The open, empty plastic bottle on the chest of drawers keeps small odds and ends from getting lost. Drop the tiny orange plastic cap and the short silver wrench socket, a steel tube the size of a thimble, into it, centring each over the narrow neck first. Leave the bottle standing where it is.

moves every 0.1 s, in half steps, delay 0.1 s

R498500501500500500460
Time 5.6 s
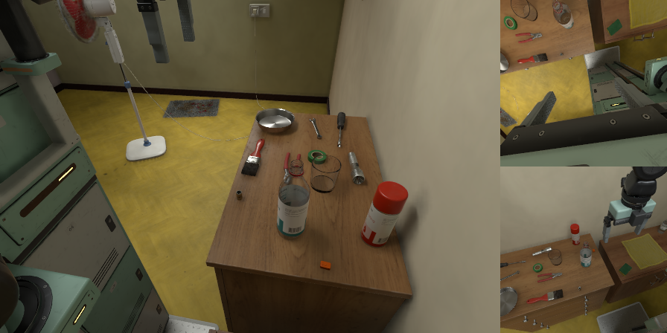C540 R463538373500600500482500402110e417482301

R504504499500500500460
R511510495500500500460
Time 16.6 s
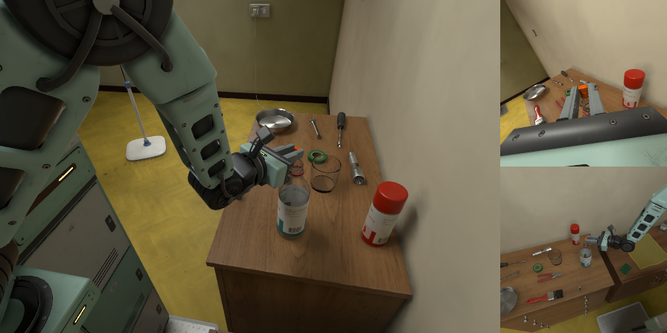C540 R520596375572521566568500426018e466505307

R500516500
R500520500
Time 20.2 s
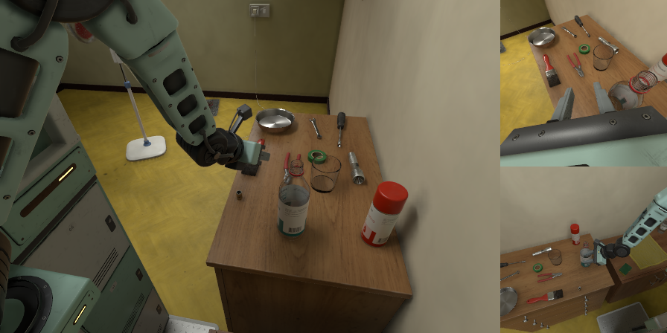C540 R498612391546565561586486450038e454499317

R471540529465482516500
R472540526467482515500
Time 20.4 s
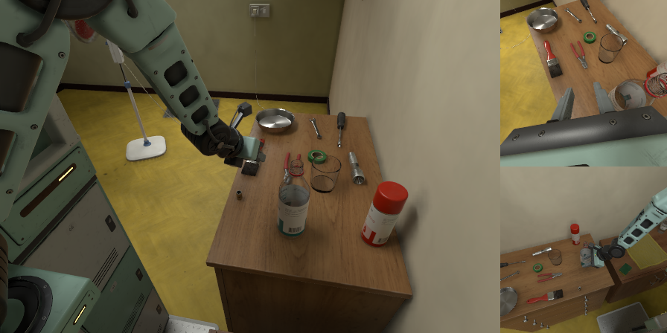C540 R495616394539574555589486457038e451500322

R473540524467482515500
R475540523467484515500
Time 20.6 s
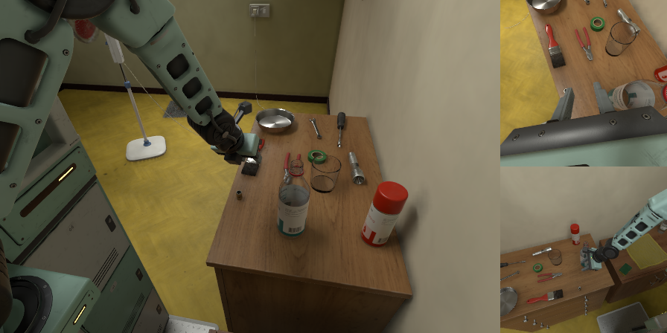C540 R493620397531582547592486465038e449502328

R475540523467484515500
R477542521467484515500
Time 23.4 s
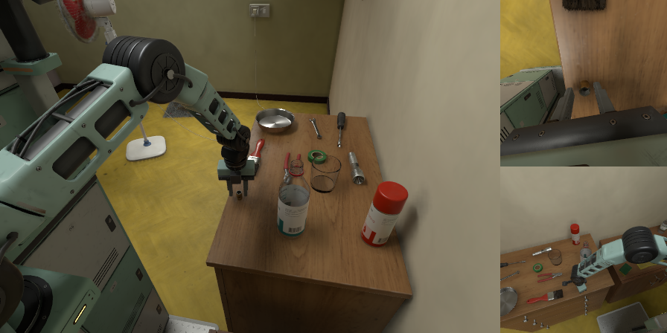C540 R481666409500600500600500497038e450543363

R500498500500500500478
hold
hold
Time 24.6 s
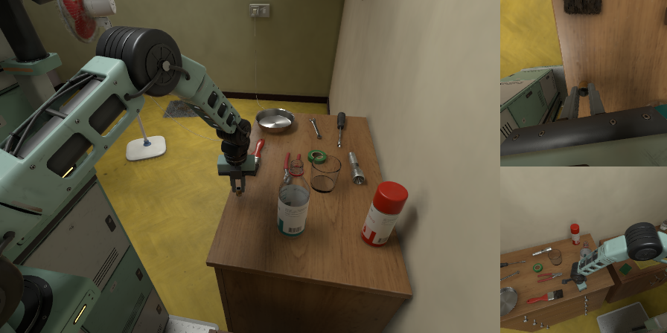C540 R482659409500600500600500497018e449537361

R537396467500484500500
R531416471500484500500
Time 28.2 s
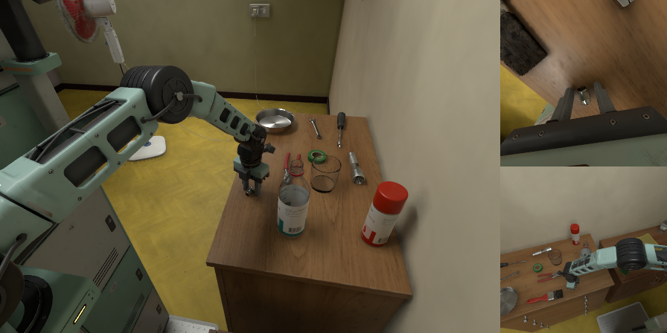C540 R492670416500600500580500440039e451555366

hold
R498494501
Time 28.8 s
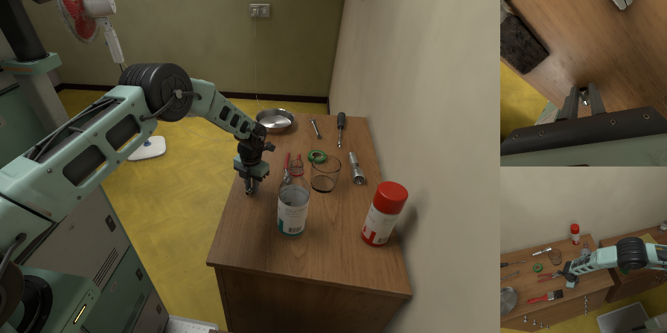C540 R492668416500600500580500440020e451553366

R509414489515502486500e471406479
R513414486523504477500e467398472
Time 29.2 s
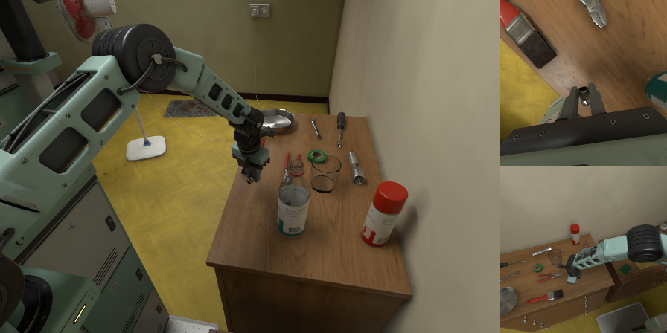C540 R494651414509599510579498439020e446536362

R515442487528506474500e478432467
R517442485527506472500
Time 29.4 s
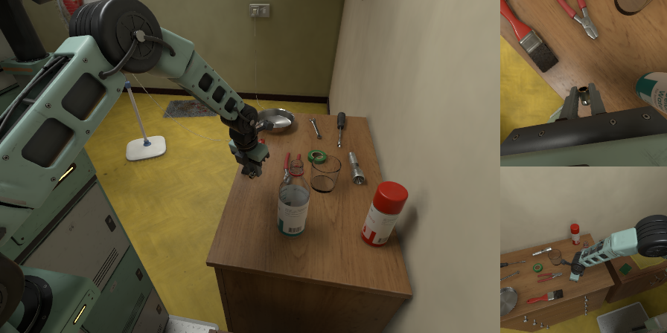C540 R496644413519596519578497437020e444527358

R518442483527506472500
R520440482527504472500
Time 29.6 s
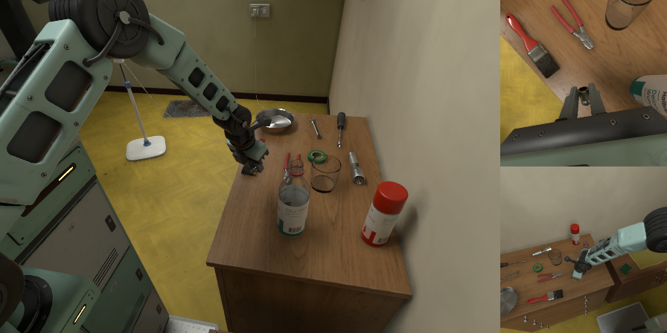C540 R498639411529592528576496435020e442521354

R519440480527504472500
R517442481528506474500
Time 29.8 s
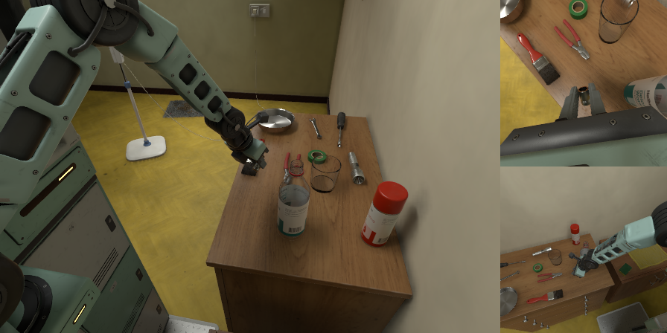C540 R500633409538585536574495433020e441515350

R519442478528506474500
R519442478527506472500
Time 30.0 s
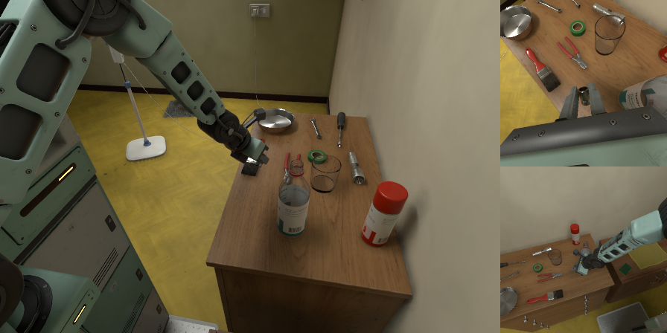C540 R502627407547577543573495431020e441511347

R520442476527504472500
R520442474527504472500
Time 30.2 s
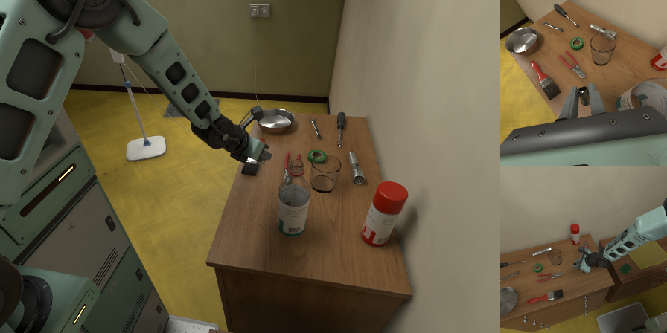C540 R504621405555568549571495429020e441508343

R521442471530506473500
R521446471530506473500
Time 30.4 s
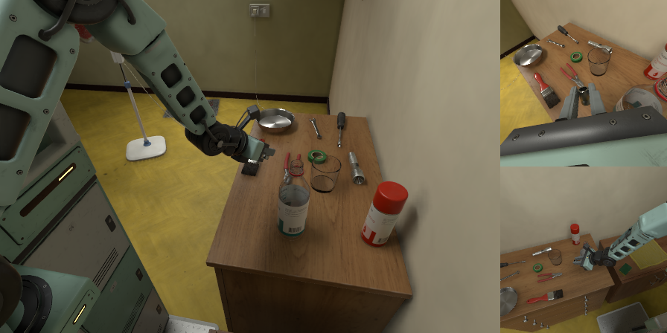C540 R506615402562557555569495428020e442506341

R523448469527506472500
R521448465527504472500
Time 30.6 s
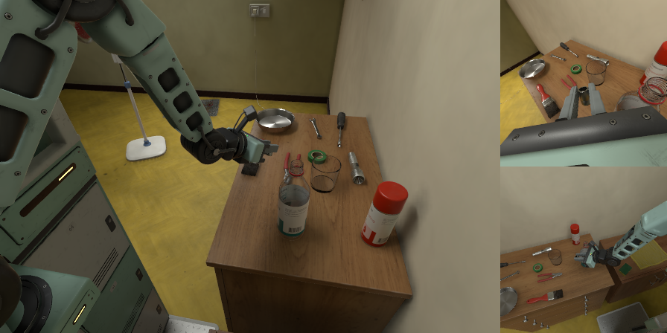C540 R508609399567545559567496426020e443506339

R522448461527504472500
R527450455528506474500
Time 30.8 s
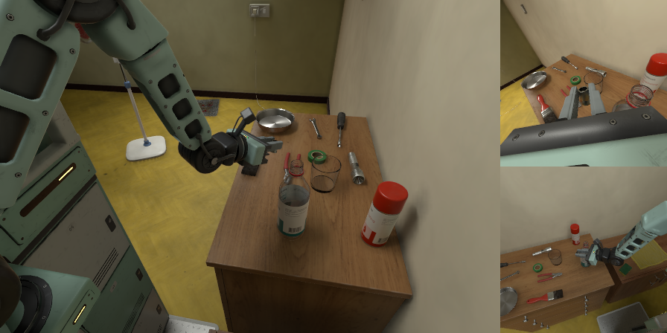C540 R511604396572532561565497424020e444506339

R534452443526506474500
R538458434523504477500
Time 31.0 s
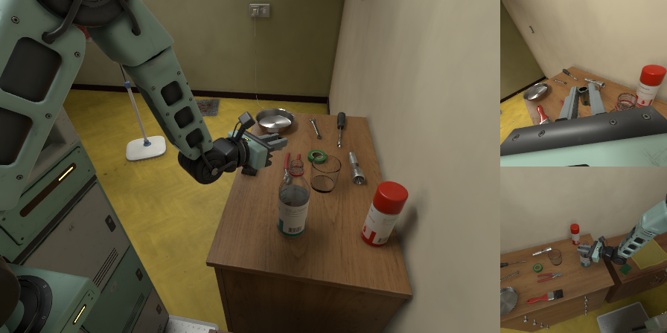C540 R513599391576519562564498423020e446507338

R532478437515502486500
R525498447
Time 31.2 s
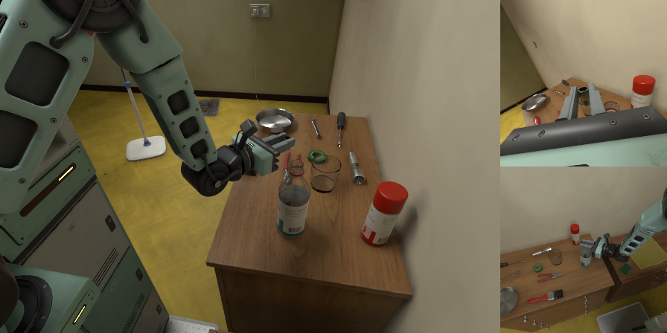C540 R517594384578508562563499422020e450508336

R516512467
R508514483
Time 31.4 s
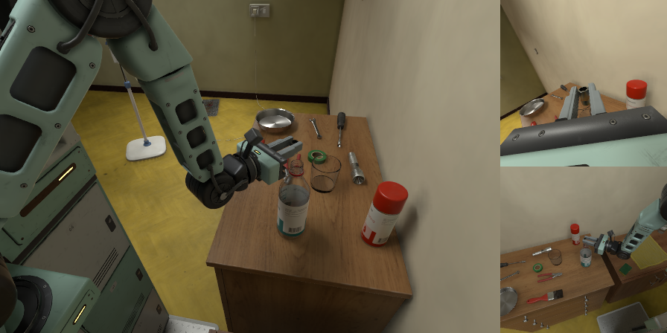C540 R520594379578504562562500422020e453509335

hold
hold
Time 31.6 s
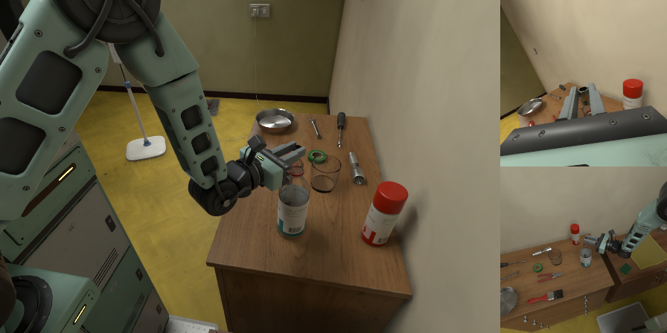C540 R522596377578504562562500422020e455511335

hold
hold
hold
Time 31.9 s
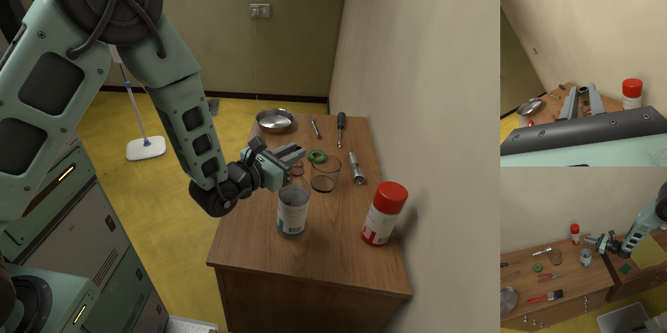C540 R522596377578504562562500422020e455511335

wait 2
R500506500
R502514499
R500522500
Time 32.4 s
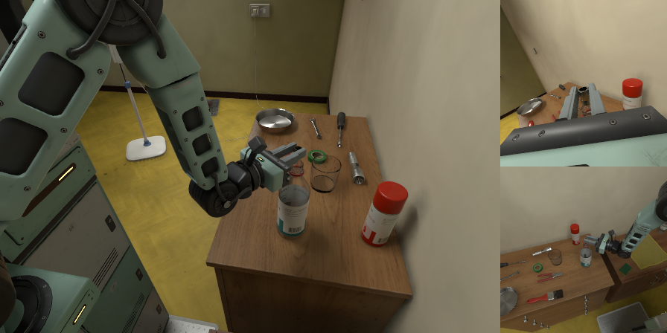C540 R522596377578504562562500422020e456511335

R498524501
R498522501
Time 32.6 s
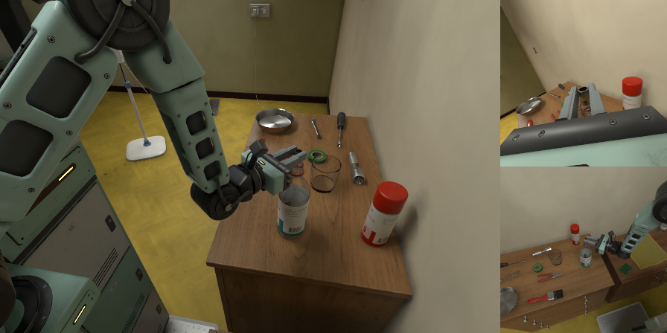C540 R522599377578504562562500422020e457513336

R500516500
R498512501
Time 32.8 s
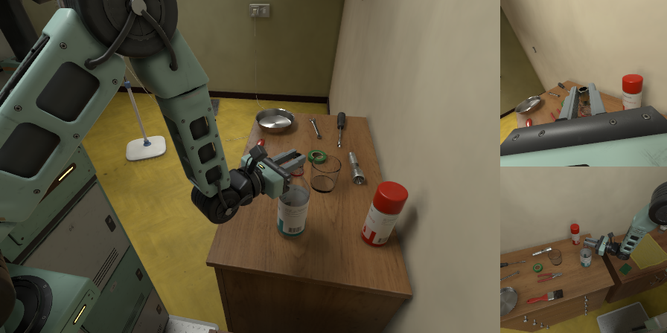C540 R522601377578504562562500422020e458516337

R498510501
hold
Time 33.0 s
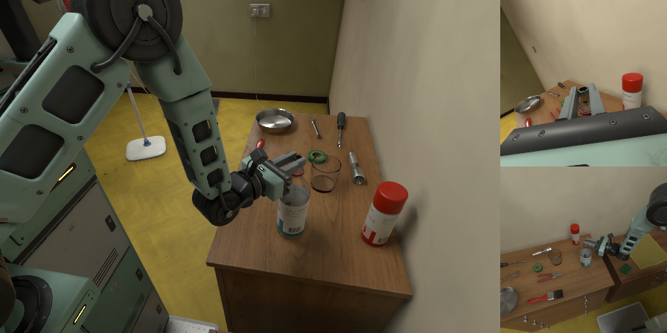C540 R522603377578504562562500422020e459517338

R498502501
hold
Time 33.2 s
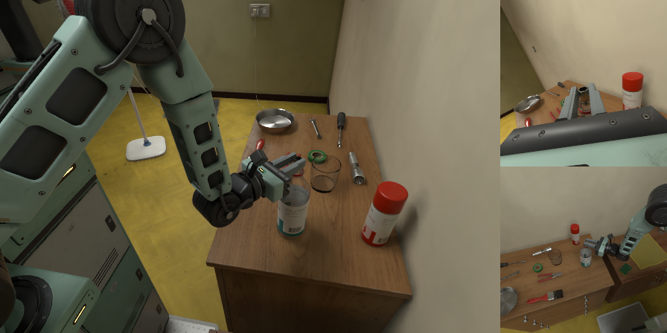C540 R522604377578504562562500422020e460518338

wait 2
R498500501500500500510
R498500501500500500504
hold
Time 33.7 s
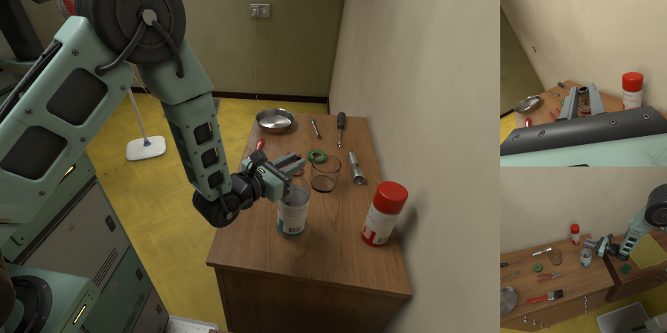C540 R522604377578503562562500422020e460518339

hold
hold
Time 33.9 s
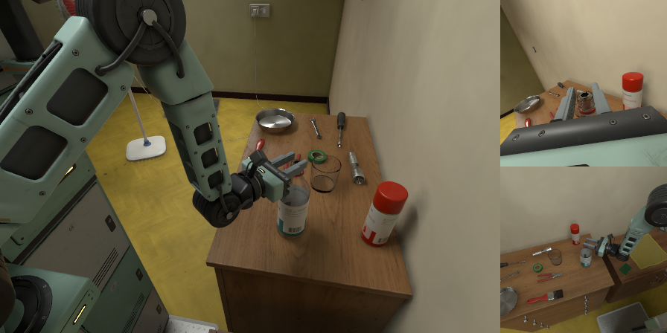C540 R522604377578503562562500422030e460518339

hold
hold
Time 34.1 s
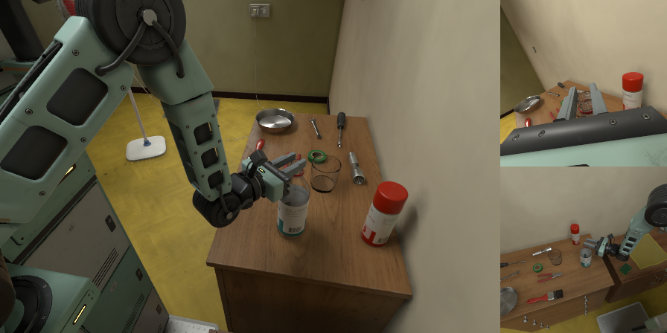C540 R522604377578503562562500422024e460518339

hold
R498492499500500500540
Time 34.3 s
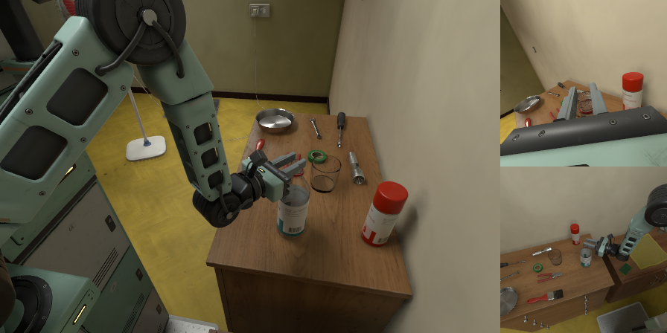C540 R522604377578503562562500422024e460518339

R496480499500500500540
R490460494500500500540e473466487
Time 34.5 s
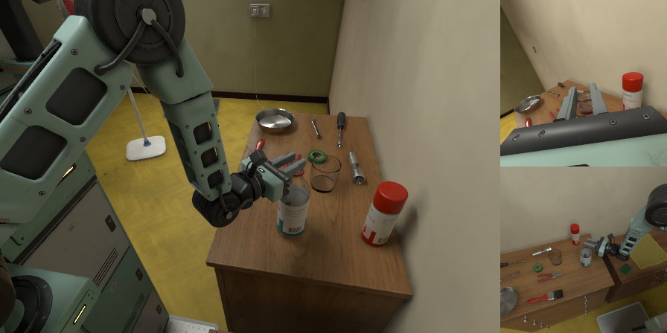C540 R522603377578503562562500422024e460518338

R480446487500500500540
R461440471500500500540
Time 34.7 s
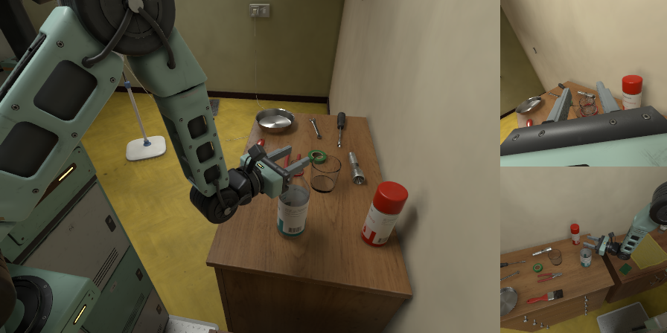C540 R521599376578503562562500422062e457515337

R447442459500500500540
R445452457500500500540
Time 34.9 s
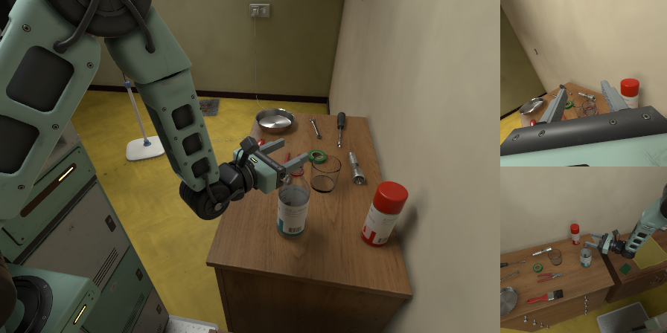C540 R517593372578504562562500422064e453509334

R451462464500500500540
R466474476500500500513
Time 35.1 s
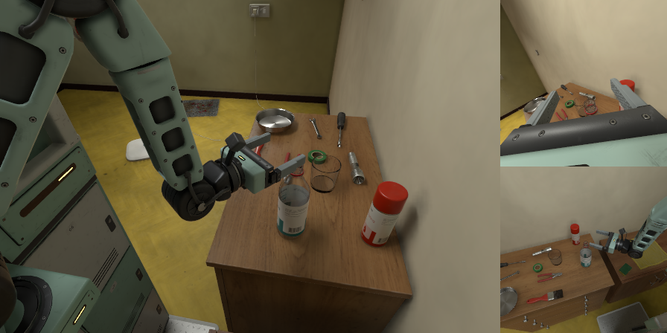C540 R511588368578504562562500422106e449503330

R479482485
R490492492
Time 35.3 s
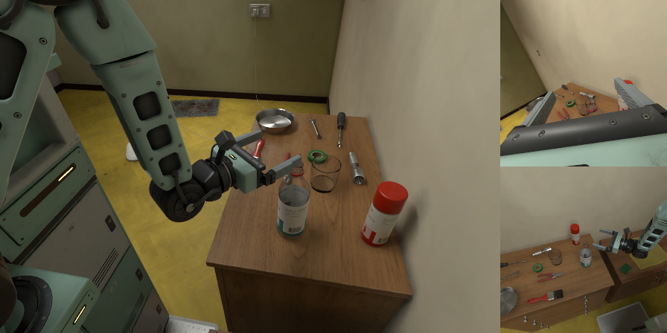C540 R508586366578504562562500422110e446500327

hold
hold
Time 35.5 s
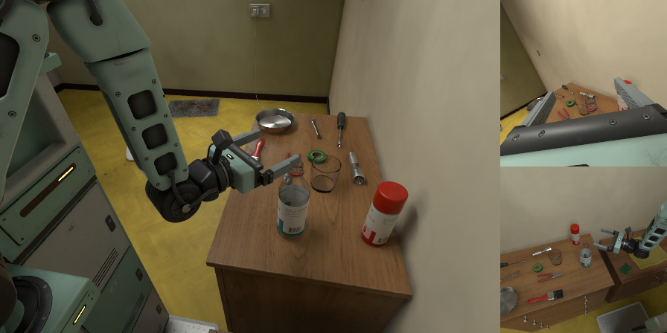C540 R507585365578504562562500422110e445499326

hold
hold
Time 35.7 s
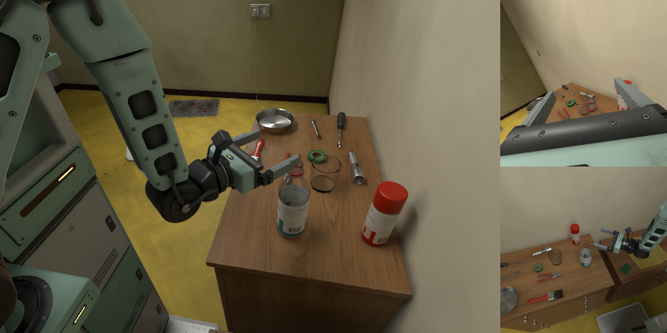C540 R507585365578504562562500422110e445499326

hold
hold
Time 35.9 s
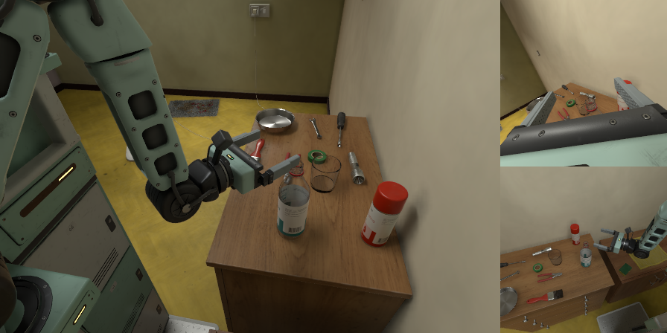C540 R507585365578504562562500422110e446499326

hold
hold
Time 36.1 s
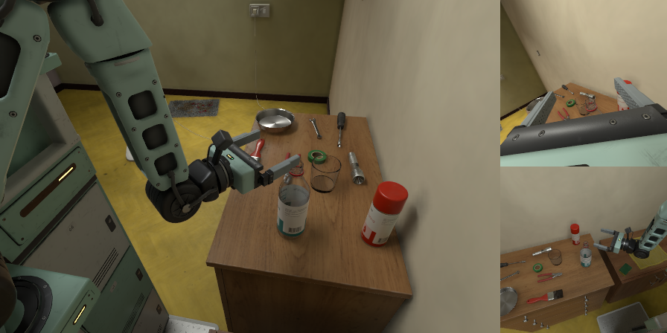C540 R507585365578504562562500422110e446499326

hold
hold
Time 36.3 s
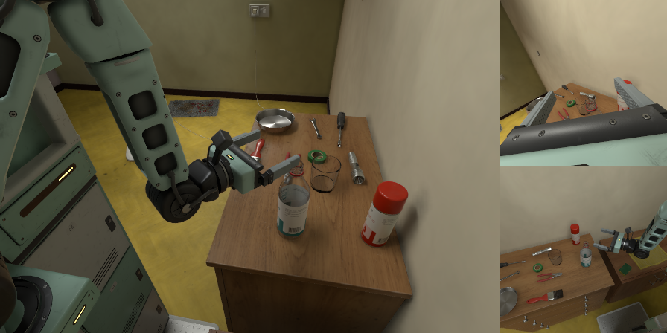C540 R507585365578504562562500422110e446499326

done
